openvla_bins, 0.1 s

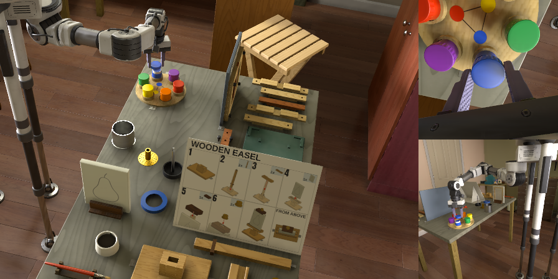R -221 -314 2211, -7 71 70, -96 15 -25, 44. Base. Camera 1452, 8 -70 -71

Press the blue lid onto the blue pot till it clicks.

128 127 131 129 128 128 79 128 128 128
